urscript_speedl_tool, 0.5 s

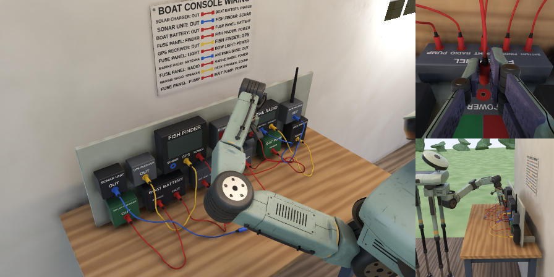R 102 665 914, -12 98 18, -81 0 -58, 11. Base. Camera 853, 0 56 83, 100 -1 0

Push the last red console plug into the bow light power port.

speedl(in_tool([-0.037, -0.004, 0.007, -0.01, 0.04, -0.02]), a=5)
rq_move(255)
set_base([0.000, 0.000, 0.000])
